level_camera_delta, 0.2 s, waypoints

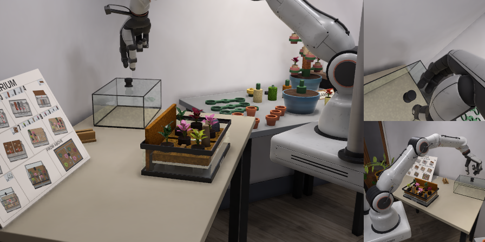R -188 315 1716, 2 100 -1, -30 2 95, 38, tips 21 37 177, 34 96 178, 9 96 178, -14 57 94, -31 56 84. Base. Camera 526, 0 30 95, 100 0 0

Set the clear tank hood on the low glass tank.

R488509514501495502500t500500499i499500500m500500500r500500500l501500499 B500500500
